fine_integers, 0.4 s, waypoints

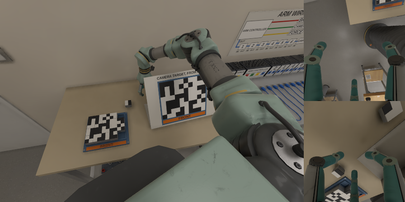R 601 -299 91, 0 0 -100, -100 1 0, 60, tips 0 -38 146, 33 19 147, -33 19 146. L 354 384 407, 0 0 -100, 0 -100 0, 142, tips 0 82 147, 71 -41 147, -71 -41 147. Base. Head -31 50. Camera 92 -39 670, 55 -33 -77, -52 -86 0
60058,-29918,9079,-22084,22333,35,5992,0,-3773,14635,3305,1936,14657,-3268,1908,14629,35404,38395,40727,31394,2,-35,14210,0,8201,14657,7109,-4106,14653,-7110,-4103,14653,0,0,0,-5417,8741

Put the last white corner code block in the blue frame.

59143,-37255,8148,-27675,14868,-60,6004,0,-3797,14639,3376,1975,14656,-3244,1903,14629,35391,38386,40738,31404,0,-20,14210,0,8201,14657,7109,-4106,14653,-7110,-4103,14653,-5,-2,-2,-5423,8741
